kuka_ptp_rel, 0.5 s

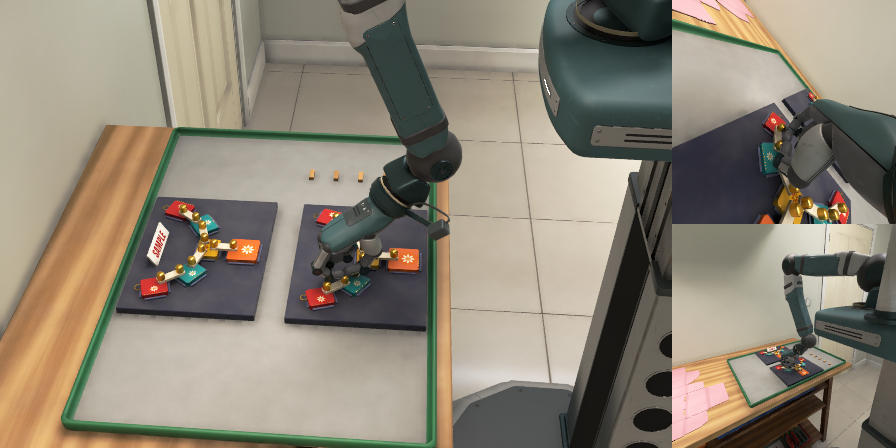R joints -18 73 129 -64 0, 403 124 31, 8 3 -100, 95 29 9, 0, tips 17 40 99, 21 54 101, 6 40 64. Torso joints 875. Base. Camera 317 1045 945, 8 -75 -66, -100 -10 -1

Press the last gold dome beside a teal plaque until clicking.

PTP_REL {A1 -0.60, A2 -5.72, A3 3.51, A4 2.92, A5 0.30}
